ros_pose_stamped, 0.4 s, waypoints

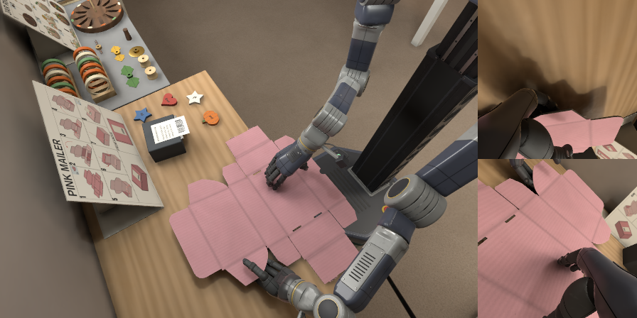R 433 -24 20, -6 -3 -100, 100 0 -6, 96, tips 16 -13 123, 21 104 125, 4 110 124, -13 107 122, -28 104 102. L 682 142 62, 39 -92 0, 0 0 100, 49, tips 15 -15 124, 21 -79 126, 4 -78 125, -12 -81 122, -28 -84 109. Base. Camera 728 248 832, -21 -44 -87, -87 50 -5
right_pose: {position: {x: 0.4333, y: -0.0236, z: 0.0200}, orientation: {x: -0.707, y: -0.706, z: 0.031, w: 0.010}}
right_gripper: {position: 0.0960}
right_thumb: {thumb_x: 0.0160, thumb_y: -0.0128, thumb_z: 0.1229}
right_index: {index_x: 0.0209, index_y: 0.1045, index_z: 0.1246}
right_middle: {middle_x: 0.0037, middle_y: 0.1095, middle_z: 0.1237}
right_ring: {ring_x: -0.0125, ring_y: 0.1067, ring_z: 0.1216}
right_little: {little_x: -0.0282, little_y: 0.1044, little_z: 0.1022}
left_pose: {position: {x: 0.6823, y: 0.1415, z: 0.0621}, orientation: {x: 0.694, y: 0.138, z: 0.140, w: 0.693}}
left_gripper: {position: 0.0485}
left_thumb: {thumb_x: 0.0153, thumb_y: -0.0147, thumb_z: 0.1242}
left_index: {index_x: 0.0210, index_y: -0.0788, index_z: 0.1256}
left_middle: {middle_x: 0.0041, middle_y: -0.0777, middle_z: 0.1246}
left_ring: {ring_x: -0.0125, ring_y: -0.0807, ring_z: 0.1217}
left_little: {little_x: -0.0280, little_y: -0.0840, little_z: 0.1092}
base: {forward: 0.0000, left: 0.0000, turn_left: 0.000}

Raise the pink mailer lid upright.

right_pose: {position: {x: 0.4235, y: -0.0236, z: 0.0017}, orientation: {x: -0.706, y: -0.706, z: 0.055, w: 0.032}}
right_gripper: {position: 0.0905}
right_thumb: {thumb_x: 0.0149, thumb_y: -0.0119, thumb_z: 0.1228}
right_index: {index_x: 0.0210, index_y: 0.1059, index_z: 0.1245}
right_middle: {middle_x: 0.0043, middle_y: 0.1034, middle_z: 0.1265}
right_ring: {ring_x: -0.0126, ring_y: 0.1067, ring_z: 0.1216}
left_pose: {position: {x: 0.6805, y: 0.1399, z: 0.0587}, orientation: {x: 0.693, y: 0.138, z: 0.136, w: 0.695}}
left_gripper: {position: 0.0518}
left_thumb: {thumb_x: 0.0152, thumb_y: -0.0146, thumb_z: 0.1242}
left_index: {index_x: 0.0210, index_y: -0.0782, index_z: 0.1256}
left_middle: {middle_x: 0.0031, middle_y: -0.0841, middle_z: 0.1256}
left_ring: {ring_x: -0.0125, ring_y: -0.0794, ring_z: 0.1216}
left_little: {little_x: -0.0271, little_y: -0.0808, little_z: 0.1091}
base: {forward: -0.0002, left: -0.0002, turn_left: 0.000}
